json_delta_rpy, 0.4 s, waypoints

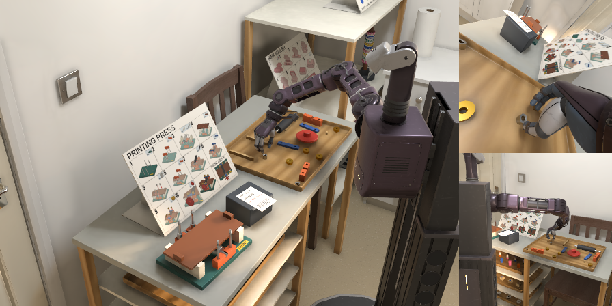R 376 -467 54, 0 0 -100, 71 70 -1, 29, tips 13 18 104, 20 60 105, 6 60 105, -9 33 55, -18 33 50. Base. Camera 435 1246 1153, 4 -83 -55, -100 -5 0

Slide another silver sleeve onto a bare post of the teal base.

{"arm": {"position": {"x": 0.8, "y": -0.2, "z": -28.9}, "rotation": {"roll": 0.0, "pitch": 0.0, "yaw": 0.5}, "grip": 0.37, "thumb": {"thumb_x": 0.1, "thumb_y": -0.2, "thumb_z": 0.0}, "index": {"index_x": 0.0, "index_y": 0.1, "index_z": 0.0}, "middle": {"middle_x": 0.0, "middle_y": -0.2, "middle_z": -0.1}, "ring": {"ring_x": 0.0, "ring_y": 0.0, "ring_z": 0.1}, "little": {"little_x": 0.2, "little_y": 0.0, "little_z": 0.0}}, "base": {"forward": -0.2, "left": -0.1, "turn_left": 0.0}}
